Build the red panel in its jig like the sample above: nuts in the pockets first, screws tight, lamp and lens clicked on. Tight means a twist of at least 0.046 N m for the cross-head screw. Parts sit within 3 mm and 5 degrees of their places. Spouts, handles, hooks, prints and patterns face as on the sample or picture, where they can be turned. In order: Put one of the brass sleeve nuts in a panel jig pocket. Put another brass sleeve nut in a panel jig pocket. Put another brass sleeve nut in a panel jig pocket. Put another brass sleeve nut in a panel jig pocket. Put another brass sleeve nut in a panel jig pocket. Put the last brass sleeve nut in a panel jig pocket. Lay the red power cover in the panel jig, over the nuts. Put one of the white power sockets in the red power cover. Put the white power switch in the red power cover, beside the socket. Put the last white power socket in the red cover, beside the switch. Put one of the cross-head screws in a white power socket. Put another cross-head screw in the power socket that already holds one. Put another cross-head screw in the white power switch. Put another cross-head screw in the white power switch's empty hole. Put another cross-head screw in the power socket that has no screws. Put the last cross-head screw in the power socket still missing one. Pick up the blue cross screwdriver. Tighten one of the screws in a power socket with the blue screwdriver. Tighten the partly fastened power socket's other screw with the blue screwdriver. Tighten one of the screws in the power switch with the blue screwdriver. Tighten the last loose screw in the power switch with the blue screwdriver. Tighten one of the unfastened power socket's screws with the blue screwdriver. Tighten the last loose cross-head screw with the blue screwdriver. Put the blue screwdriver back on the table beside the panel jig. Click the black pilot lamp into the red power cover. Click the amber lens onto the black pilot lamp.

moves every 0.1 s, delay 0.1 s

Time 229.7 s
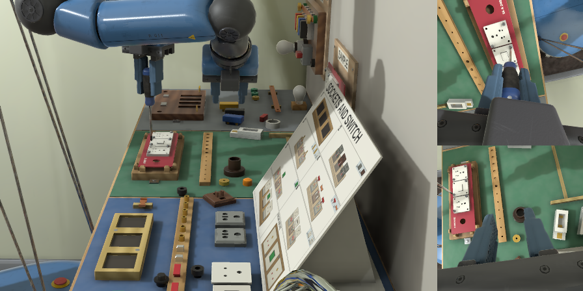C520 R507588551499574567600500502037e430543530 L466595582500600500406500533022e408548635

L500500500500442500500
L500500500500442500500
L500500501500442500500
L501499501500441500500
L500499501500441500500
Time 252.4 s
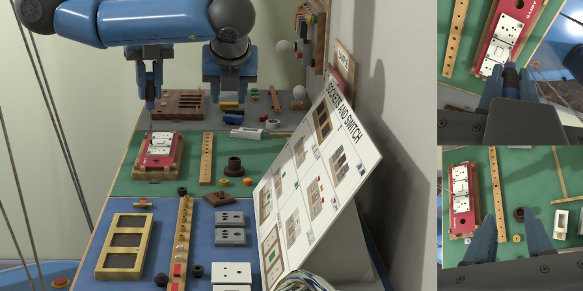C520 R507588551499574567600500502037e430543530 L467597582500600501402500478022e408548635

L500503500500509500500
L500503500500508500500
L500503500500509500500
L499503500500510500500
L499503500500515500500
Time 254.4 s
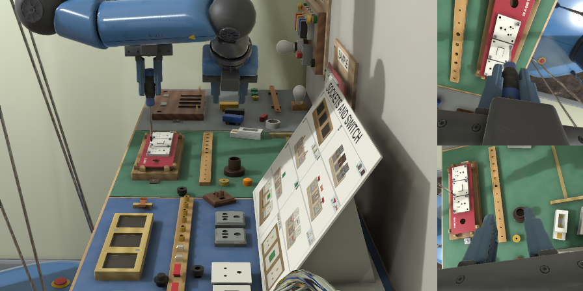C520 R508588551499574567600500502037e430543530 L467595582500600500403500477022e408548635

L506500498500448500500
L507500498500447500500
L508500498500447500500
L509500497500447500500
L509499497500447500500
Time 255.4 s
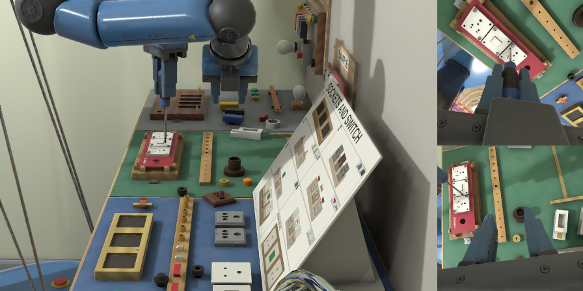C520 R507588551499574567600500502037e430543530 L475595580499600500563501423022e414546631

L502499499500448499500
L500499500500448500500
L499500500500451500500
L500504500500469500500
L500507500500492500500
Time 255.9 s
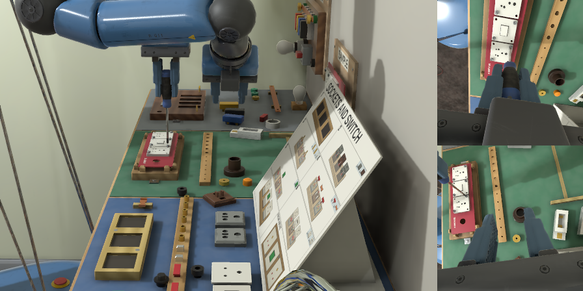C520 R507588551499574567600500502037e430543530 L476596580500600500600500506022e415546630

L500505500500512500500
L500503500500525500500
L500503500499530500500
L500502500499533500500
L500502500500543500500
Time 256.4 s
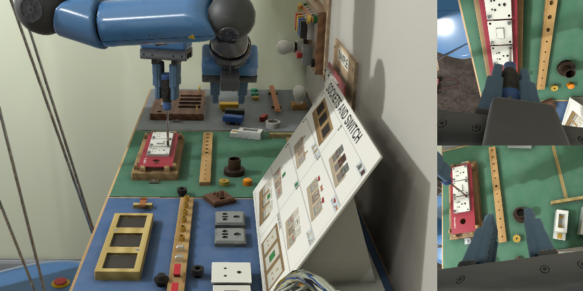C520 R507588551499574567600500502037e430543530 L476597580500600500596500473022e415546630

L500502499500554500500
L500502499500558500500
L500502500500559500500
L500502500500560500500
L500502500500559500500
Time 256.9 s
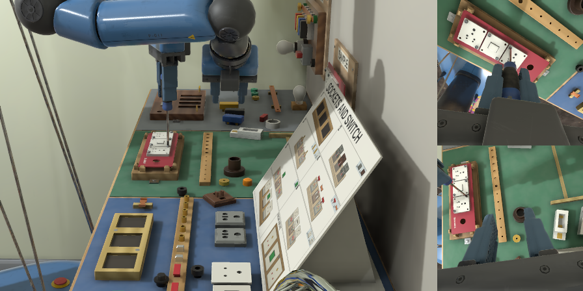C520 R507588551499574567600500502037e430543530 L476597579500600500527500404022e415546630

L500502500500559500500
L500502500500559500500
L500502499500559500500
L499502499500560500500
L499502500500560500500
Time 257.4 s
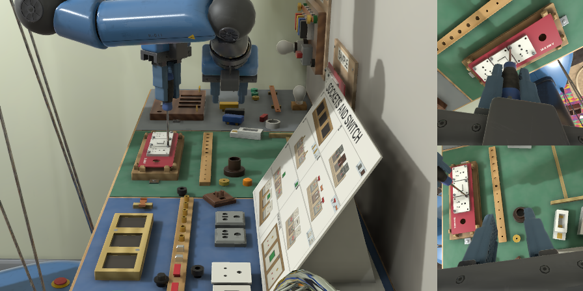C520 R507588551499574567600500502037e430543530 L476597579500600500425500434022e415546630

L499502500500559500500
L499502500500559500500
L499502500500559500500
L500502501500559500500
L500502501500560500500
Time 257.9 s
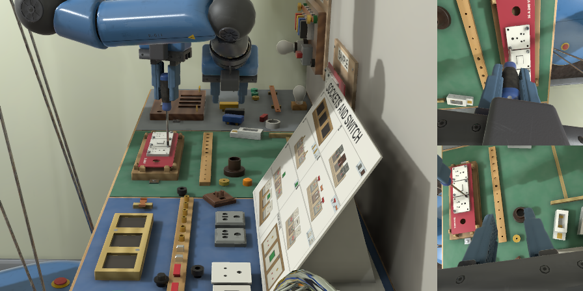C520 R507588551499574567600500502037e430543530 L475597579500600501408500538022e415546630

L500502501499560500500
L500502500500555500500
L500501500500533500500
L500499500500507500500
L500496500499478500500
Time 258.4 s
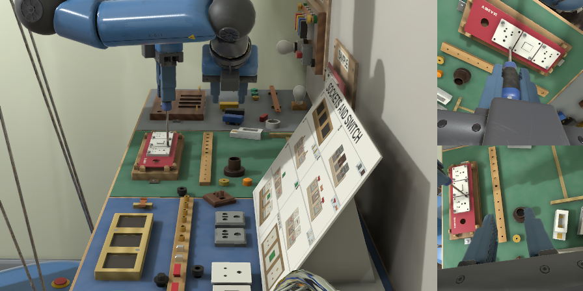C520 R507588551499574567600500502037e430543530 L475597579500600500467500594022e415546630

L500493500499455500500
L500494500500445500500
L500498500501442500500
L500500499500442500500
L500500499500442500500
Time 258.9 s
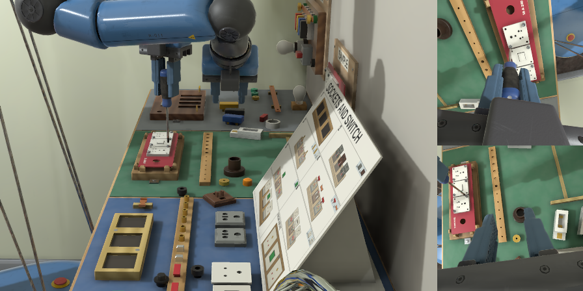C520 R507588551499574567600500502037e430543530 L476595579500600500405500532022e415546630

L500500500500442500500
L501500501500441500500
L501500501500441500500
L500499500500442500500
L500500500500442500500
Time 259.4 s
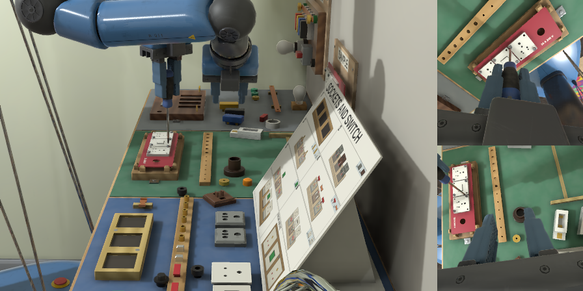C520 R507588551499574567600500502037e430543530 L476595579500600500430500429022e415546630

L500500500500442500500
L500500501500442500500
L500500501500441500500
L499500501499441500500
L499500500499442500500
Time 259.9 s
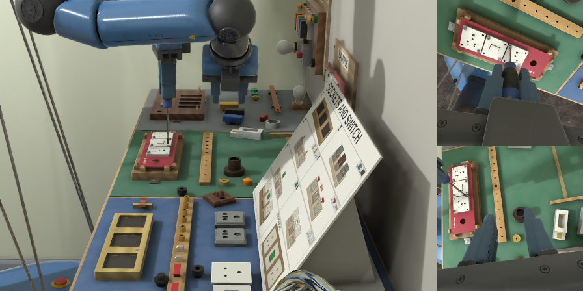C520 R507588551499574567600500502037e430543530 L476596579500600500534501406022e415546630

L500500500500442500500
L500500500500442500500
L499500500500442500500
L499499500500441500500
L499499500500441500500
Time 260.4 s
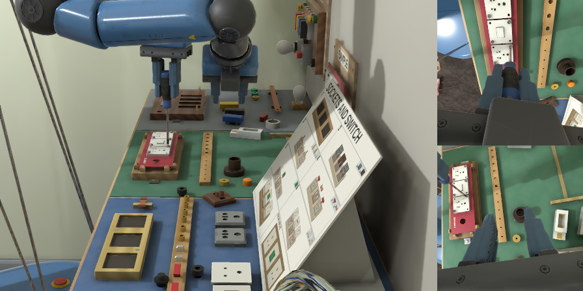C520 R508588551499574567600500502037e430543530 L476596579500600500599500489022e415546630

L499500500500446500500
L500500500500467500500
L500500500500489500500
L500500500500498500500
hold
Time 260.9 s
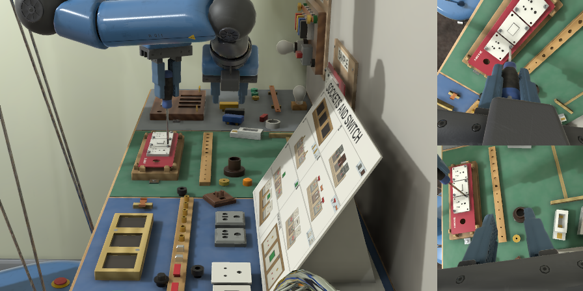C520 R507588551499574567600500502037e430543530 L476596579500600500586500550022e415546630

hold
L499503501500501500500
L499506501500506500500
L500504501500526500500
L500503500500547500500
L500502500500556500500
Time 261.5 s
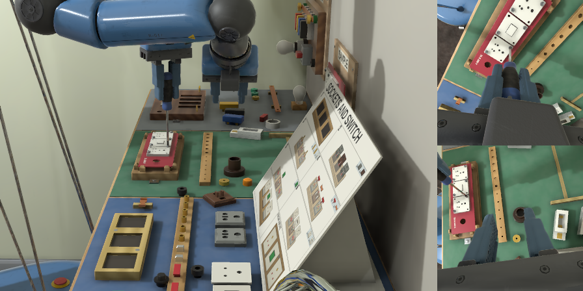C520 R507588551499574567600500502037e430543530 L475597580500600500594500534022e414546631

L500502500500558500500
L500502500500559500500
L500502500500559500500
L500502500500559500500
L500502500500559500500
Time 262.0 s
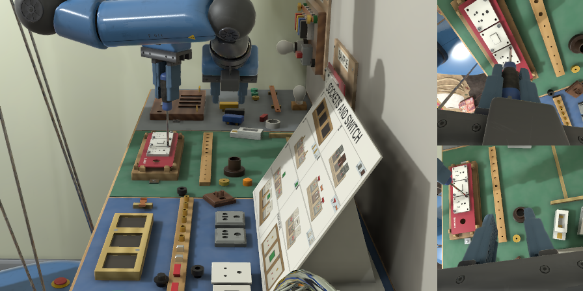C520 R507588551499574567600500502037e430543530 L476597580500600500573500432022e414546631

L500502500500559500500
L500502499500558500500
L500502499500558500500
L500502500500559500500
L499502500500559500500
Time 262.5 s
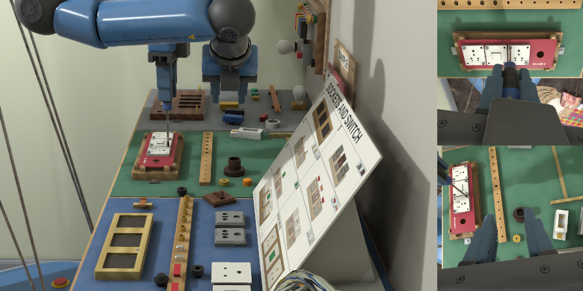C520 R507588551499574567600500502037e430543530 L476597579500600500471500404022e415546630

L499502500500559500500
L499502500500559500500
L499502500500559500500
L499502500500559500500
L499502500500558500500
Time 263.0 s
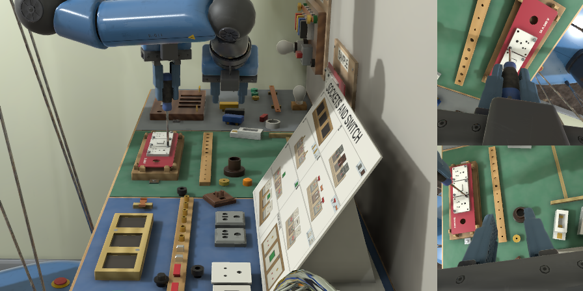C520 R507588551499574567600500502037e430543530 L476597579500600500401500484022e415546630

L499502500500559500500
L499502500500559500500
L499502501500559500500
L499502501500555500500
L500501501500533500500
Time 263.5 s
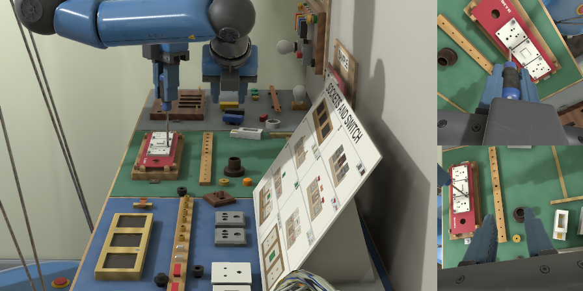C520 R507588551499574567600500502037e430543530 L475597579500600500443500582022e414546630

L500499500500506500500
L500496500500477500500
L500493500500455500500
L500494500500445500500
L500497499500442500500
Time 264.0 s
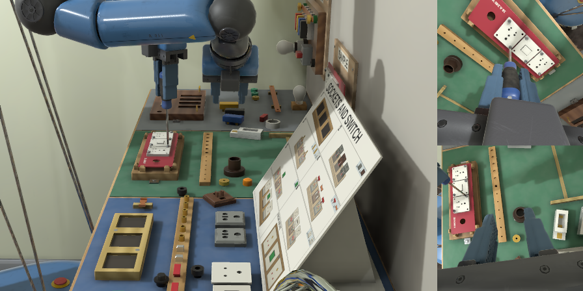C520 R508588551498574567600500502037e430543530 L475596579500600500437500577022e414546630

L500499499500442500500
L501500500500442500500
L501500500500442500500
L500500500500441500500
L500500501500441500500
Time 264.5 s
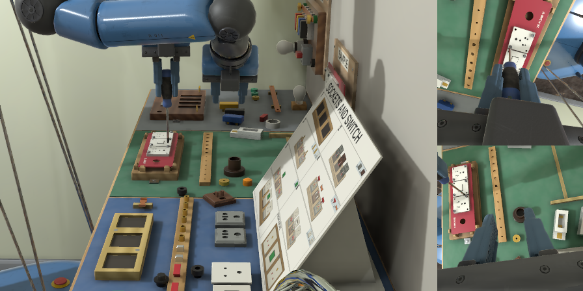C520 R508588551499574567600500502037e430543530 L476595579500600500403500477022e415546630

L500500501500442500500
L500500501500442500500
L500500500500442500500
L500500500499442500500
L500500501499442500500
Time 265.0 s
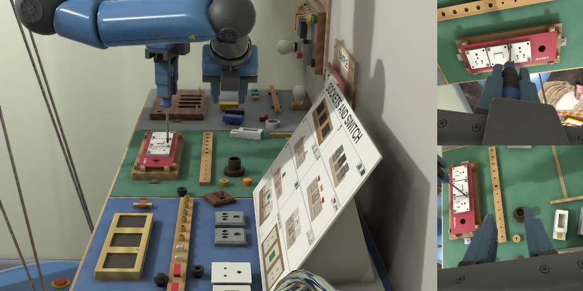C520 R507588551499574567600500502037e430543530 L476595579500600501478501402022e415546630

L500500501500441500500
L500500500500441500500
L499500500500442500500
L499500500500442500500
L499500500500441500500
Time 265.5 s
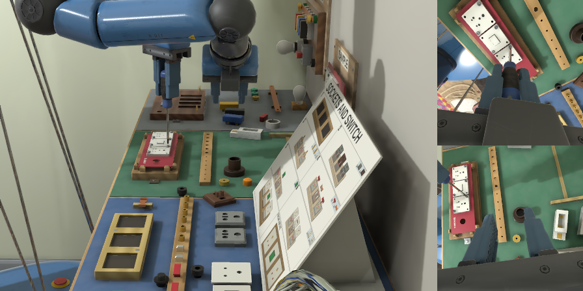C520 R507588551499574567600500502037e430543530 L476596580500600500578500438022e415546630

L499500500500441500500
L499500500500442500500
L499499500500446500500
L500499500500466500500
hold
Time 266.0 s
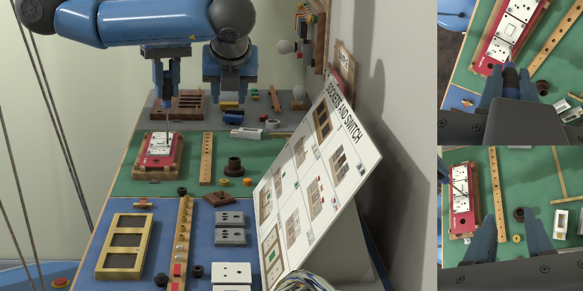C520 R507588551499574567600500502037e430543530 L475596580500600500591500541022e414546631

L500500500
L500500500500500500500
hold
L500503500500501500500
L500506500500506500500
L500504501500526500500
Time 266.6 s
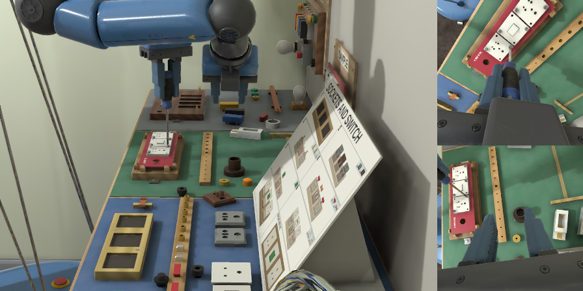C520 R507588551499574567600500502037e430543530 L475597580500600500587500550022e414546630

L500503501500547500500
L500502500500556500500
L500502500500558500500
L500502500500559500500
L500502500500559500500
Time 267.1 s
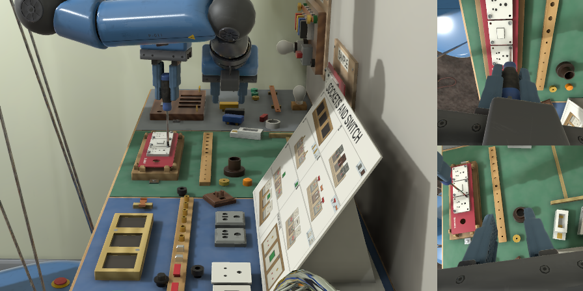C520 R507588551499574567600500502037e430543530 L476597580500600500596500471022e415546630

L500502500500559500500
L500502500500559500500
L500502500500559500500
L500502500500558500500
L500502500500558500500
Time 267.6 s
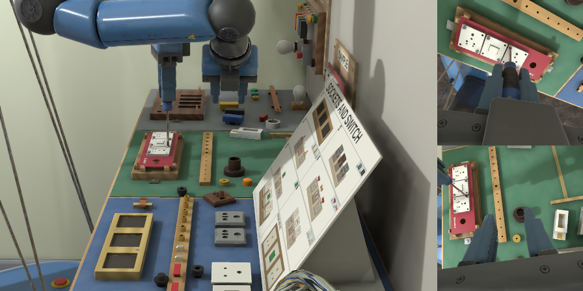C520 R507588551499574567600500502037e430543530 L476597580500600500515500401022e415546630

L500502499500559500500
L499502499500559500500
L499502500500559500500
L499502500500559500500
L499502500500558500500
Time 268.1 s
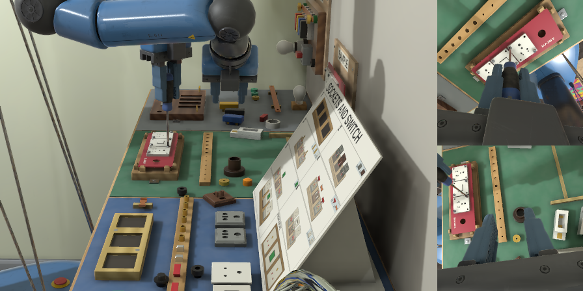C520 R507588551499574567600500502037e430543530 L476597579500600500418500443022e415546630

L499502500500558500500
L499502500500559500500
L499502501500559500500
L499502501500559500500
L499502501500559500500
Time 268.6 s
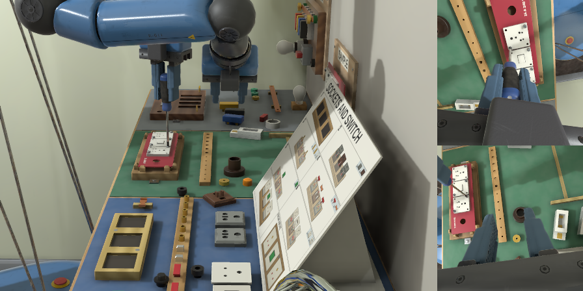C520 R507588551499574567600500502037e430543530 L475597579500600500413500549022e414546630

L499502501500554500500
L500501500500533500500
L500499500500506500500
L500496500500477500500
L500493500500455500500
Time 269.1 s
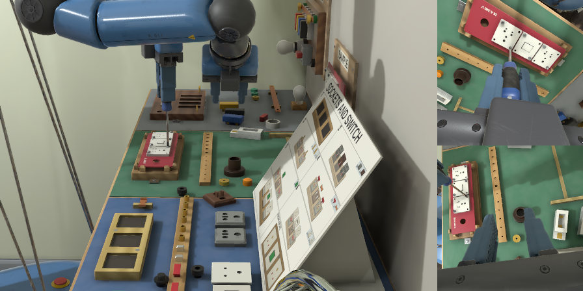C520 R507588551499574567600500502037e430543530 L475597579500600500465500594022e414546630

L500494500500445500500
L500498500500442500500
L500499500500442500500
L501500500500442500500
L501500500500442500500
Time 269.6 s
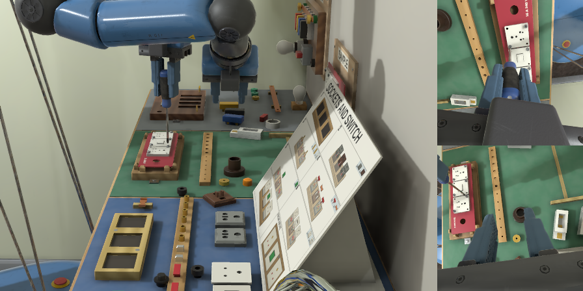C520 R507588551499574567600500502037e430543530 L475595579500600500402500521022e414546630

L500500500500442500500
L500500500500441500500
L500500500500441500500
L500500500500442500500
L500500501499442500500
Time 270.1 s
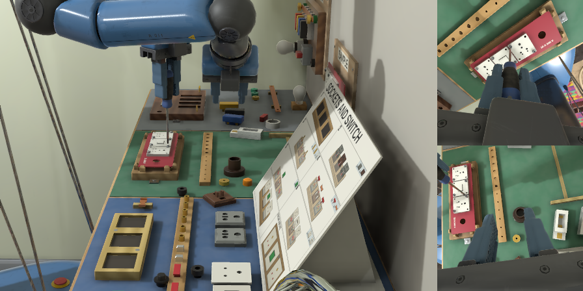C520 R507588551499574567600500502037e430543530 L476596579500600500438500421022e415546630

L500500501499442500500
L500500501500442500500
L500500500500441500500
L499499500500441500500
L499500500500442500500
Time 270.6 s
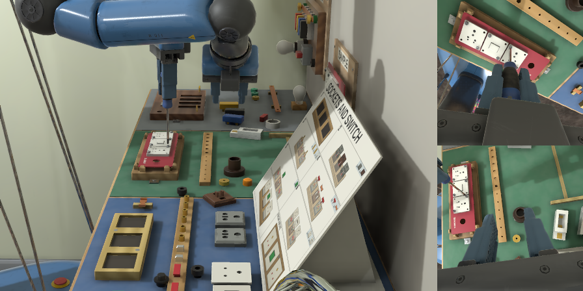C520 R507588551499574567600500502037e430543530 L476596580500600500544500410022e415546630

L500500501500442500500
L499500501500442500500
L499500500500442500500
L499500500500441500500
L499500500500446500500
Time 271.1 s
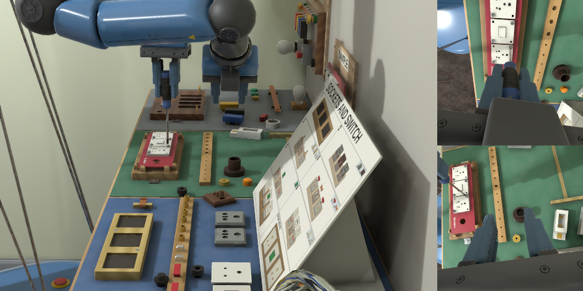C520 R507588551499574567600500502037e430543530 L475596580500600500600500500022e414546631

L500500500500467500500
L500499500500488500500
hold
hold
L500504500500502500500
